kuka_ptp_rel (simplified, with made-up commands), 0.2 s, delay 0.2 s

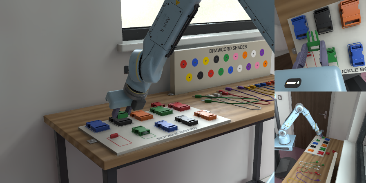R joints -1 29 8 120 87 -25 129, 597 3 867, 57 -24 -79, -39 -92 0, 33. Torso joints 429. Base. Camera -1 738 1160, 58 -78 -24, -80 -60 -3

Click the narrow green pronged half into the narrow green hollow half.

PTP_REL {A1 2.21, A2 -1.96, A3 3.44, A4 8.00, A5 -8.72, A6 -4.22, A7 11.68}
GRIP(23.1)
